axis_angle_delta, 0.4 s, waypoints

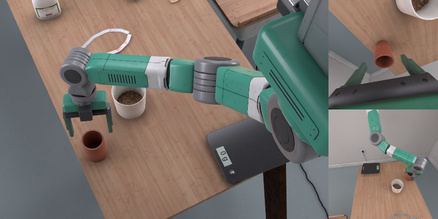R 407 289 113, -29 10 -95, -34 -94 0, 96. Camera -204 362 1352, 41 -20 -89, -44 -90 0

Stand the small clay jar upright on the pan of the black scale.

position: -2.1 0.7 -7.0; rotation: 0.63 -0.63 0.46 0.1
